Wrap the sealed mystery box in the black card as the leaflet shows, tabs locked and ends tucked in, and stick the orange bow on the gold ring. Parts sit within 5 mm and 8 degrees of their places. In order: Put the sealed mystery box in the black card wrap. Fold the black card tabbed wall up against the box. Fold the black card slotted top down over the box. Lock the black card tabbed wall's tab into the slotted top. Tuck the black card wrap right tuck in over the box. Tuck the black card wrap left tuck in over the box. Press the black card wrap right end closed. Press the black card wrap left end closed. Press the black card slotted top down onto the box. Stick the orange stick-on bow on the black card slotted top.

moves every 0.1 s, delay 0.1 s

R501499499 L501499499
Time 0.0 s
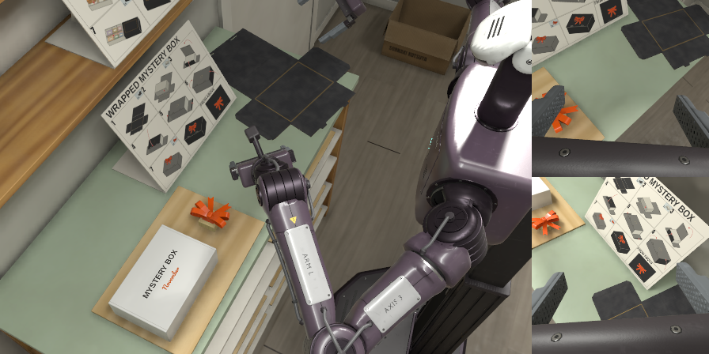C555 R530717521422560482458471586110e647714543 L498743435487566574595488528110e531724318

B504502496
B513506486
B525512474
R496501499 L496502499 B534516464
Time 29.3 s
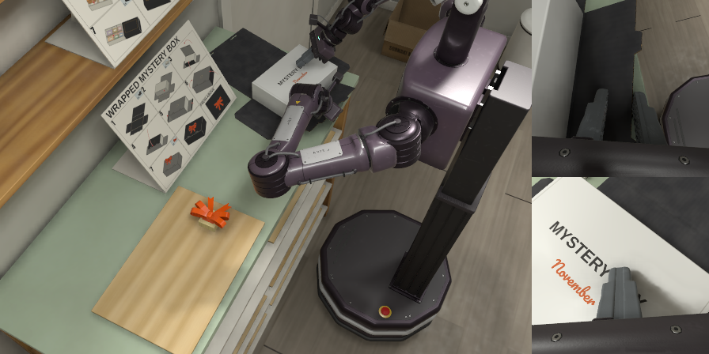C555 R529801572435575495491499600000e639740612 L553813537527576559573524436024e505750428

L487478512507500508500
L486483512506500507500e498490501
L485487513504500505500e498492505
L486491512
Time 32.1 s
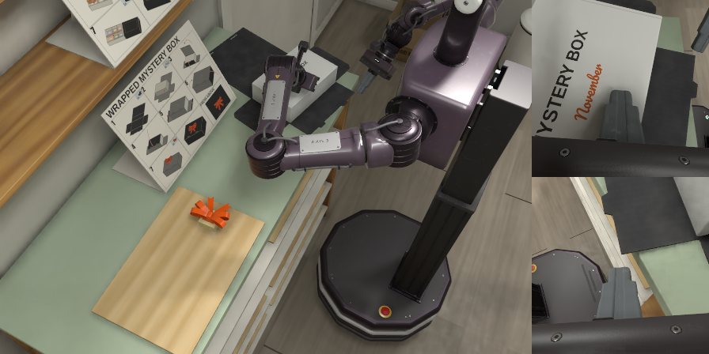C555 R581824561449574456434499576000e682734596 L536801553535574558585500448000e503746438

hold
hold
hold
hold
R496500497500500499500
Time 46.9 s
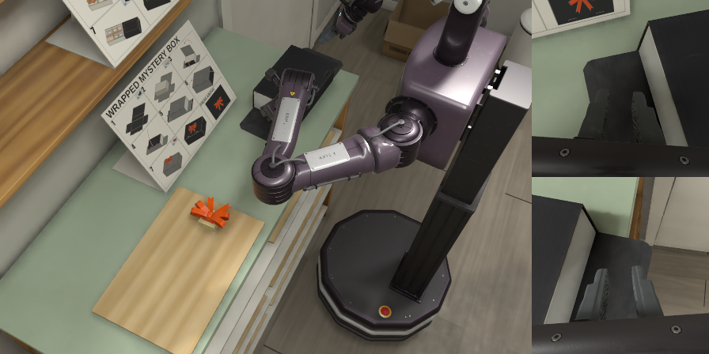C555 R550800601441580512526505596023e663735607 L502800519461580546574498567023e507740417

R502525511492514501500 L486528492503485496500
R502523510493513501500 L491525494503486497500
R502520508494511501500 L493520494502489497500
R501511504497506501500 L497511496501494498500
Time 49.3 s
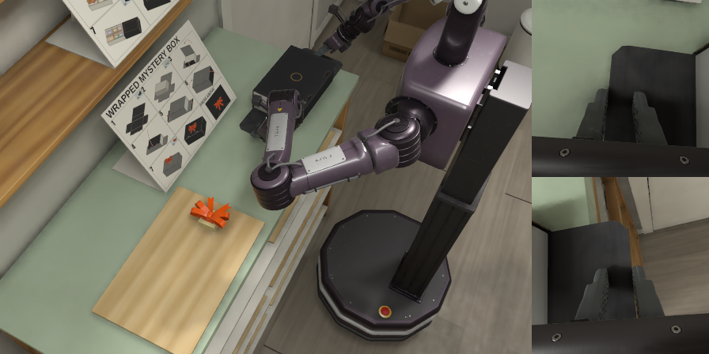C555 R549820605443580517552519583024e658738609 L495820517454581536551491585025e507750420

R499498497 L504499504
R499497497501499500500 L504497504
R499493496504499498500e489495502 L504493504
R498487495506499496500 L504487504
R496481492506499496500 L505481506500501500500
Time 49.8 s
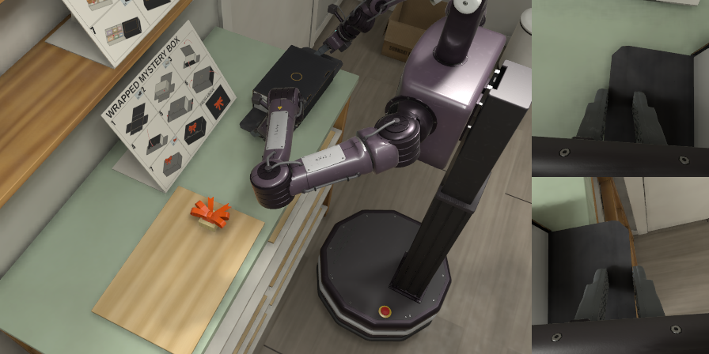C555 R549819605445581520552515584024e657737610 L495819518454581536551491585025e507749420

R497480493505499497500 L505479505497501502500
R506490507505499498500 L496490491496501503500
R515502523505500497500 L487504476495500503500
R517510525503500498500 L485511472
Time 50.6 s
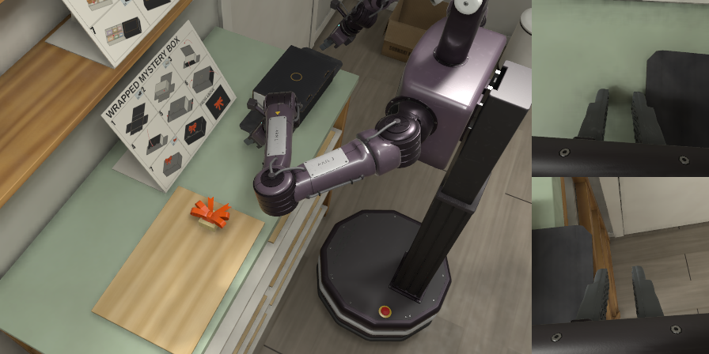C555 R554818613451582529552501585023e659737609 L490818508451582530552500586023e508748415

R496500492 L505500507
R497489492 L504489505
R497478492 L505479505
R495471488 L507472508e493486517
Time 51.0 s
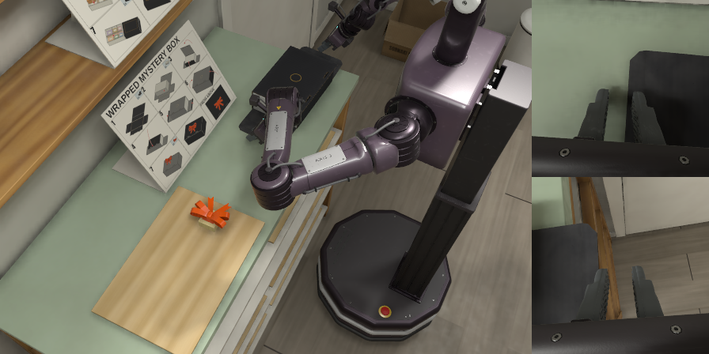C555 R552817611451582529552501585023e656737610 L492817512451582530552499585023e507748418

R491468483 L510468514e490476526
R487468479 L512469520e490469534
R486472476 L514472523e492464539
R485477474e465485504 L516477525e496465541
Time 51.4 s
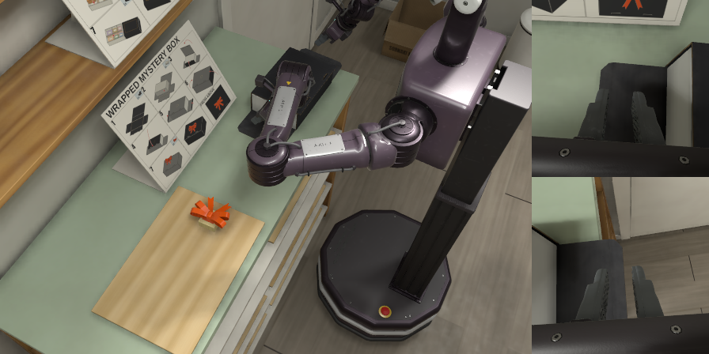C555 R547804603451582529552501585023e651734611 L496804520451582531552499585023e504739429

R486482474 L516482523e500471536
R492490483 L510490513e502482523
hold
hold
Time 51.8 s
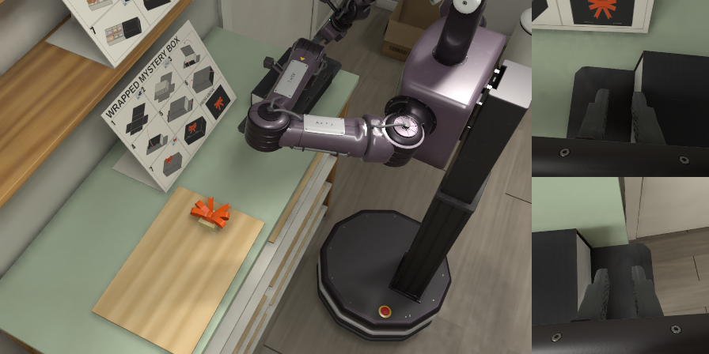C555 R543798595451582529552501585023e640728612 L501798528451582530552500586023e503726443

R500499499501500500500 L501499499
hold
hold
R504505504498500501500 L495506489501500499500e500498484
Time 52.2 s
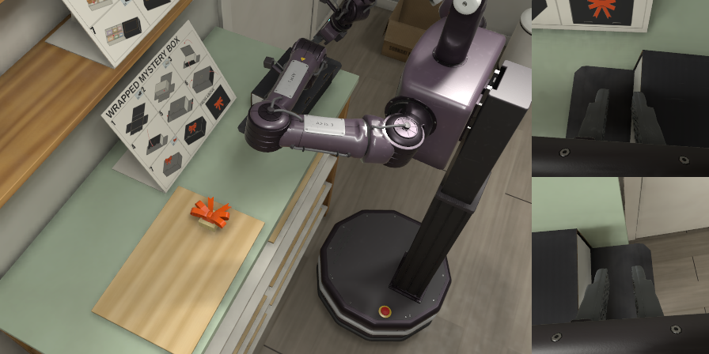C555 R542798595451582530552500585023e639729612 L501798528451582530552499586023e504726443

R508511510496500502500 L489513479503500498500e501500466
R511516513495500503500 L486517473506500497500
R511519513494500504500 L485521471506501497500
R509522511494500504500 L487524476506500497500
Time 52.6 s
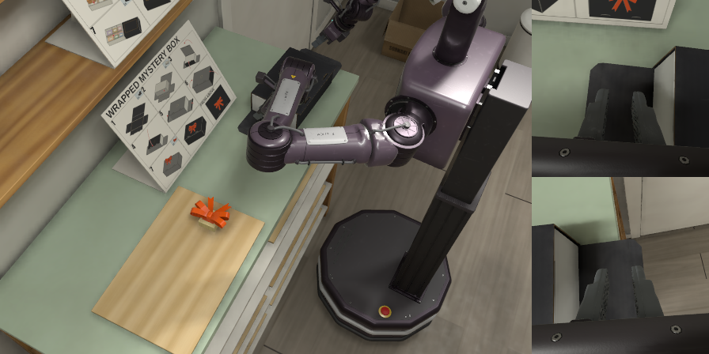C555 R545802599449582525552506585023e648732611 L497803521453582534552494585023e504727430

R506523509495500503500 L492525484506500497500
R504525506495500503500 L495526492505500497500
R503524503496500503500 L498525496504500497500
R501516500498500502500 L500517498503500498500
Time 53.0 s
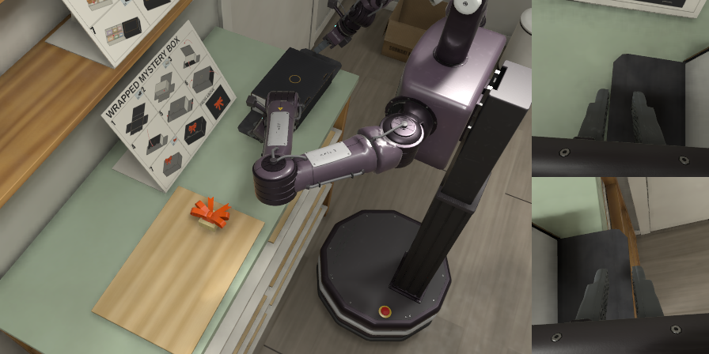C555 R548815603444581518552517584023e657736610 L493815513458581541551484584023e508736414

R500508498499500501500 L502508500
R500503496 L503504501
R500502495 L503502502
R498500495 L503500503
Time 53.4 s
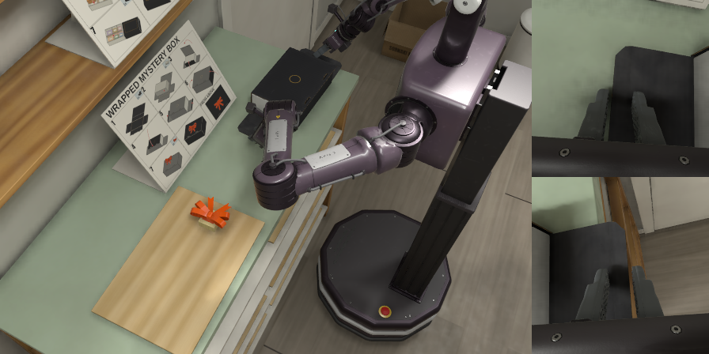C555 R548818603443581517551519584023e657738609 L493819514458580542551482584023e508738413

R497499496 L503500504
R498499497 L502500503
hold
hold
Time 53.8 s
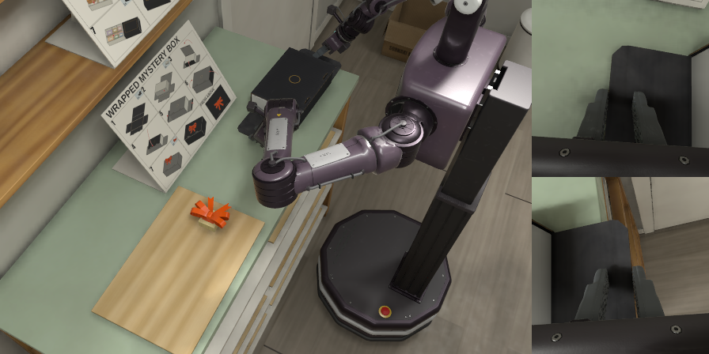C555 R547819602444581517552518584024e656738610 L493819514458581542551483584024e508738414

hold
R500498497 L502499503
R500496497 L502497503
R499493497 L503493503
R499489496501500500500 L503488503500501500500
R498485494502500499500 L504483505499501501500
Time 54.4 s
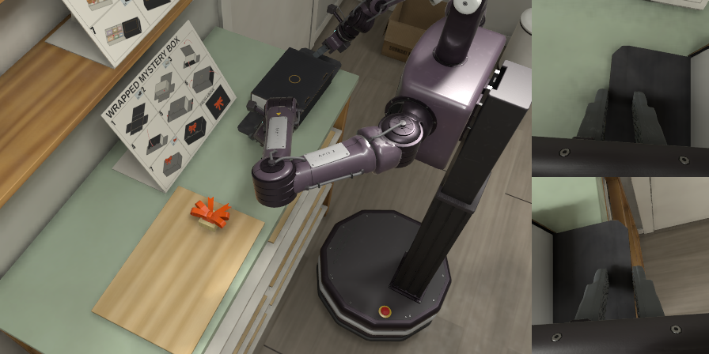C555 R547817602444581518552518584024e656737610 L493818514458581542551483584024e508738414

R497482492503499498500 L506480507498500502500
R495481489504499498500 L508479510497501502500
R495483491504500497500 L506480508495500503500
R496488494503500498500 L503487504
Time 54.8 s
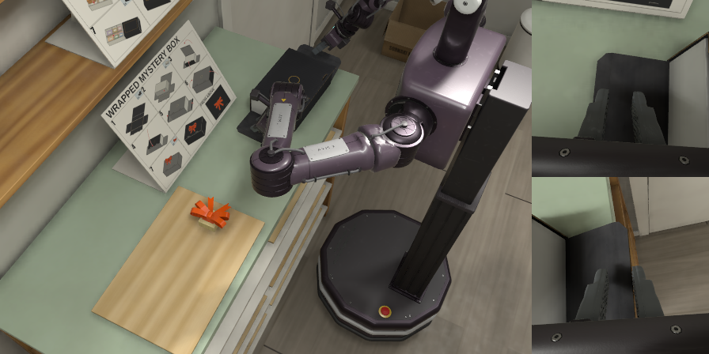C555 R546810599446581521552512585023e652736611 L495811517456581539552487584023e506734420

L501495501499500501500
hold
hold
R501499499
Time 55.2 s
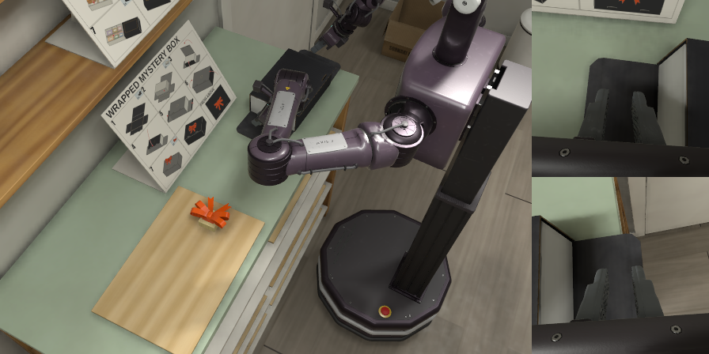C555 R545808598447582524552509585023e649735611 L496808519455581536552491585023e505732425

L501500499
hold
L502500499
hold
hold
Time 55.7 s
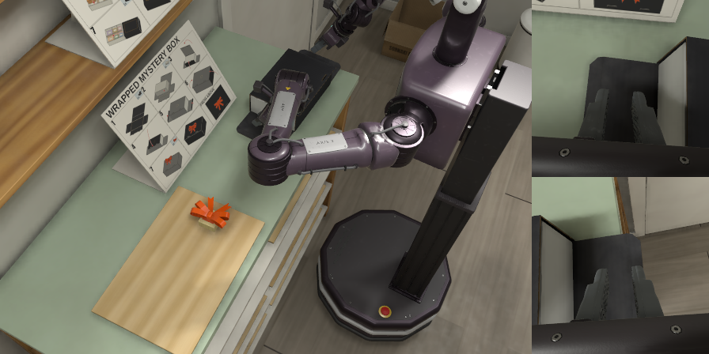C555 R545808598447582524552509585023e649735611 L496808519455581536552491585023e505733425

hold
R504505506498500502500 L495507490500500500513
R508512511496500503500 L490515483
R508517509496500503500 L491520485
R504519504496500503500 L495521491
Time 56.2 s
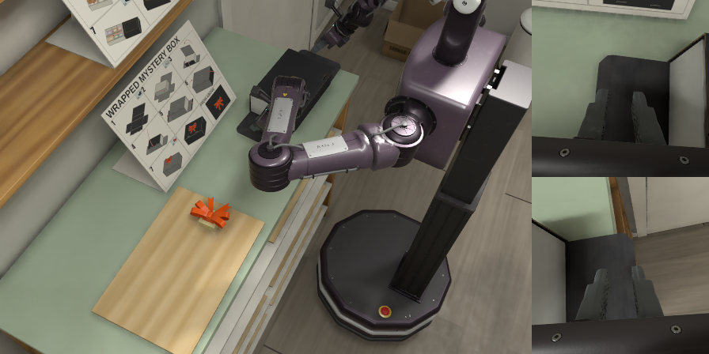C555 R546810601446581521552513584023e654736610 L494811515455582536552491585030e506734420

R501516501497500502500 L499517497
R499511498498500501500 L500511500
R499506497 L502508501
R499503496e494498503 L503504501
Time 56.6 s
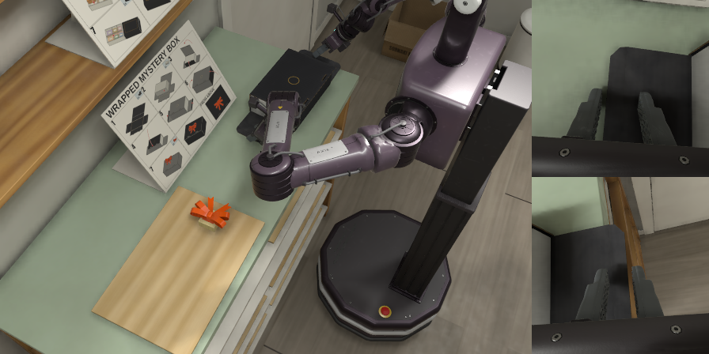C555 R547818602443581517552518584023e656738610 L493819513455582536552491585036e506738418

R499501495e492496502 L503501502
R499499495e494498502 L503501503
hold
hold
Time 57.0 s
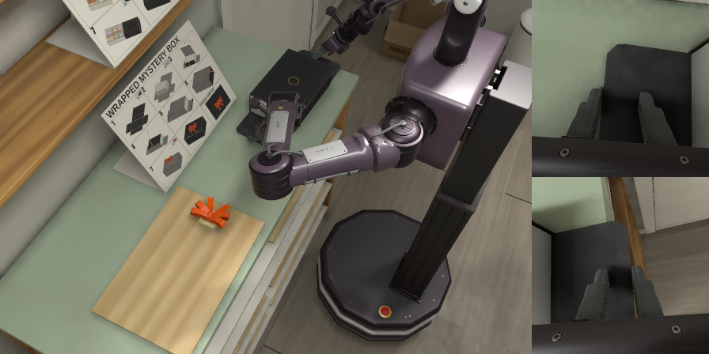C555 R546818600443580517552518584024e654737610 L493820514454581536552492585037e506739420

hold
L505481506
L508464510499501500500e496483515
L510464513497501502500e493480527
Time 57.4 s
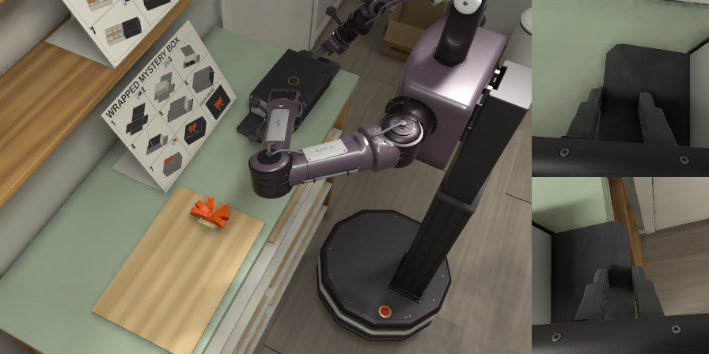C555 R546819601444581518552518584024e654737610 L493817515454582535552492585037e506737421

R500499498 L508475512496500503500e495485529
R502497502502499499500 L499489496497500502500e499492506
R505493507506499497500 L488500478498500501500
R508492512510500494500 L481509467
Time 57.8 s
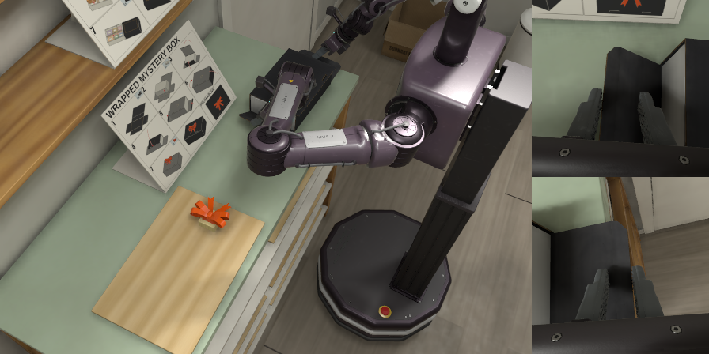C555 R547818602444581518552517584023e654737610 L495806517451582531552499585036e504731428

R511493515511500493500 L480515465
R511497516507500495500 L485519473
R510501514 L492519484
R506502508 L497511493
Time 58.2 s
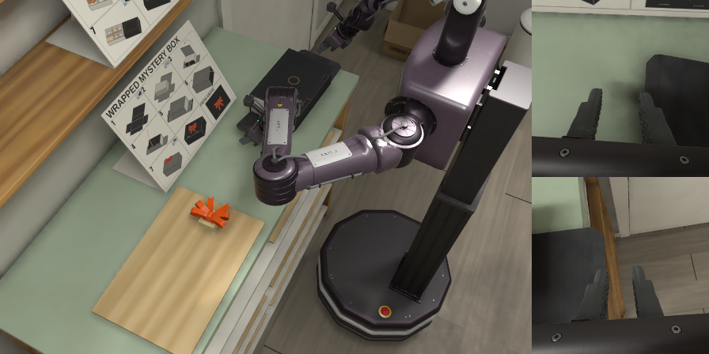C555 R551816608451582529552501585023e654736610 L487813504451582530552500585036e508735412

hold
hold
R500499499
R500500499 L501500499500500500487
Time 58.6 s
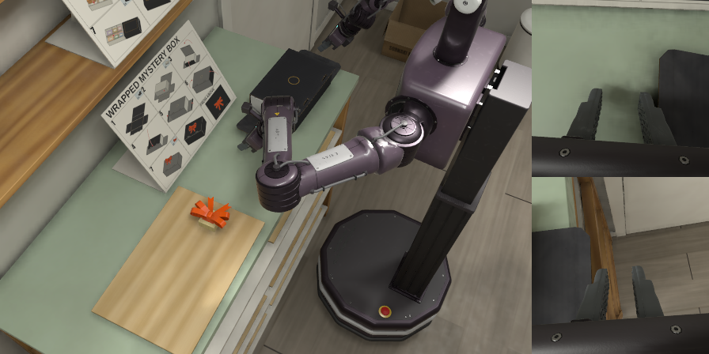C555 R552817610451582529552501585023e656736610 L486816502451582530552500585036e510736410

R501503498 L502502502
R501507497 L504504506
R500507497 L505504507
R498506496 L505503507
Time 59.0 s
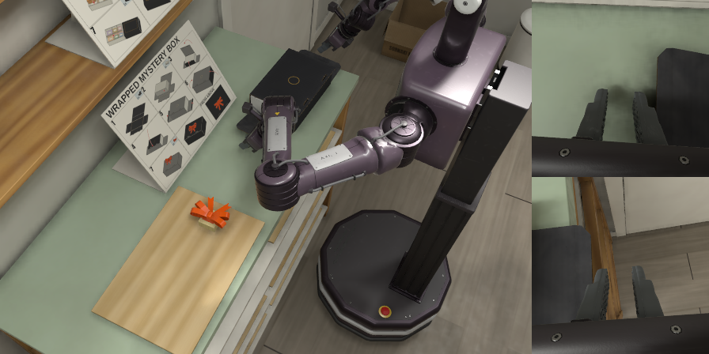C555 R552818609451582529552501585023e655737610 L487817504451582530552500585023e509736411

R497503493 L505501507
R496498491501501500500 L505498507
R497488492 L505492506
R496478490 L505486507
